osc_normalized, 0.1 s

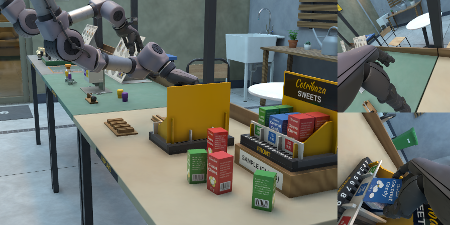R 565 -359 116, -12 -45 -89, 91 -41 8, 36, tips 12 9 124, 23 76 125, 5 44 63, -12 42 56, -28 39 51. L 687 97 252, 23 -4 -97, -83 -54 -17, 96, tips 15 12 123, 26 -105 124, 5 -106 125, -16 -106 122, -40 -102 103. Base. Camera -435 -1341 460, 65 72 -25, 74 -67 1

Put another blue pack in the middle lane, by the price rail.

[0.001, 0.000, -0.018, 0.000, 0.000, 0.000, 0.55, -0.006, -0.002, 0.000, 0.000, 0.000, 0.000, 0.000, 0.000, 0.000, 0.000, 0.000, 0.000, 0.000, 0.000, 0.000, 0.000, 0.000, 0.000, 0.000, 0.000, 0.000, -1.00, 0.000, 0.000, 0.000, 0.000, 0.000, 0.000, 0.000, 0.000, 0.000, 0.000, 0.000, 0.000, 0.000, 0.000, 0.000, 0.000, 0.000, 0.000]
